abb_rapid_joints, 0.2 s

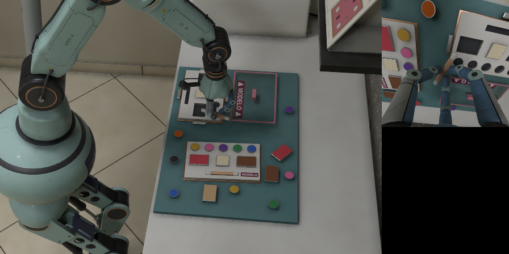R joints -3 19 112 -1 41 -58, 432 20 72, 1 -1 -100, 48 88 0, 14, tips 0 -16 147, 12 8 146, -12 8 146. Torso joints 261. Base. Camera 343 -1212 1408, 1 66 -75, 100 -4 -3
MoveAbsJ [-2.7,18.8,111.7,-1.2,40.6,-58.0], vmax, fine, tool0;
g_MoveTo 13.6;
Set_thumb [0.0,-15.7,146.6];
Set_index [12.2,7.7,146.0];
Set_middle [-12.0,7.7,145.8];
Set_torso [261.0];
Set_base [0.0,0.0,0.0];

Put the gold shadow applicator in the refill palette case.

MoveAbsJ [-4.7,17.5,113.3,-1.0,40.3,-47.2], vmax, fine, tool0;
g_MoveTo 9.8;
Set_thumb [0.0,-13.6,145.8];
Set_index [10.8,6.3,145.7];
Set_middle [-11.3,6.2,145.2];
